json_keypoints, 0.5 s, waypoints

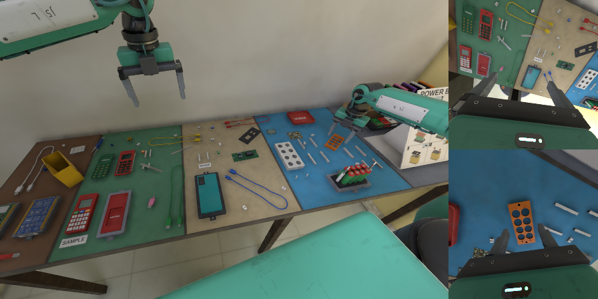R 496 -700 39, 0 1 -100, -91 -42 -1, 63. L 578 -4 320, 0 0 -100, 0 -100 0, 110. Base. Camera 130 -29 557, 65 -23 -73, -33 -94 0
{"right": {"points": [495.4, -700.8, 159.4, 533.5, -682.5, 39.7, 458.5, -717.2, 39.1]}, "left": {"points": [577.9, -4.2, 439.7, 577.7, -68.9, 319.5, 577.7, 61.1, 319.8]}, "base": [0.0, 0.0, 0.000]}

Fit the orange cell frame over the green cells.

{"right": {"points": [496.0, -700.6, 132.8, 533.8, -681.9, 13.1, 459.1, -717.2, 12.6]}, "left": {"points": [578.2, -4.2, 439.5, 578.0, -69.0, 319.4, 578.0, 61.0, 319.6]}}
